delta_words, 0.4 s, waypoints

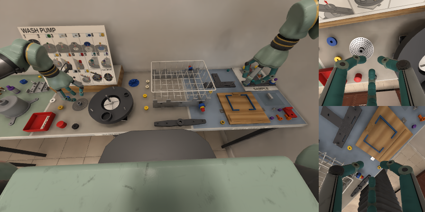R 412 347 361, 2 100 -3, 16 -3 -99, 45, tips 0 -30 146, 26 16 146, -26 16 146. L -453 457 356, 1 100 -1, 91 0 42, 32, tips 0 24 147, 21 -12 147, -21 -12 147. Base. Camera 558, 0 85 53, 100 0 0

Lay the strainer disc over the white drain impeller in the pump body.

R right 0 close 1t500500500i500500500m500500500 L left 39 down 21 away 6 ccw 7 tipleft 1t500499499i500500500m500500499 B500500500
